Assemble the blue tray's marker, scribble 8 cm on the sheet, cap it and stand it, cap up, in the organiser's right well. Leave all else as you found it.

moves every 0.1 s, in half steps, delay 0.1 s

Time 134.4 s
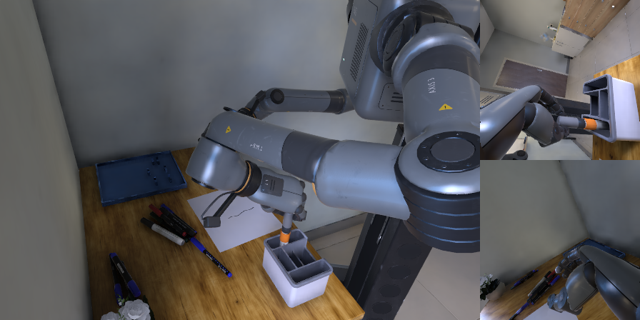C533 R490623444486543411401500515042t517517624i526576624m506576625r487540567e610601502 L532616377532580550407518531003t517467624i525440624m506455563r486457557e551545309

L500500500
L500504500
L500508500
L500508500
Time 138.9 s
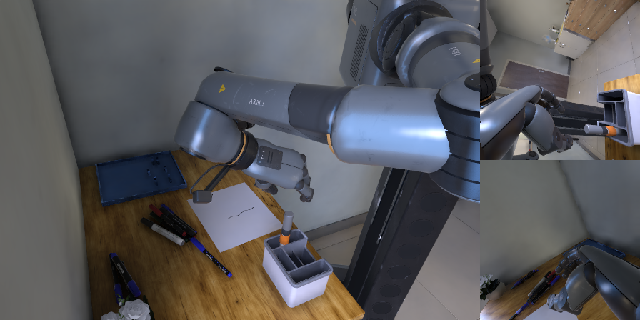C533 R490623444486543411401500515042t517517624i526576624m506576625r487540567e610601502 L528598372532580550407518531027t517484624i526424625m506456575r487460566e553530307

done
